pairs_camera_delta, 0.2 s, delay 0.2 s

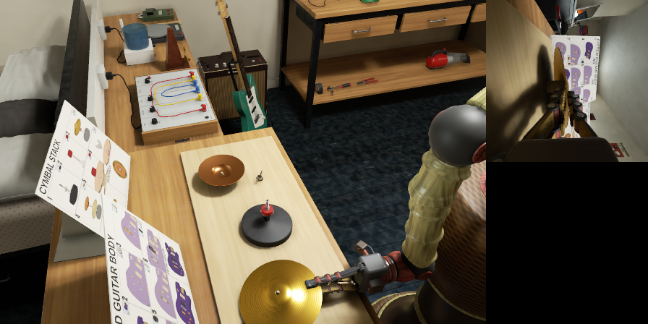R 168 298 954, -98 16 -15, -2 -75 -66, 3. Base. Camera 921, -2 -75 -66

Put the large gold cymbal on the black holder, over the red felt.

position x=-2 y=-36 z=-15 rotation rx=+0.1 ry=+1.0 rz=+1.1 grip=-3 | base forward=+0 left=+0 turn_left=+0.0
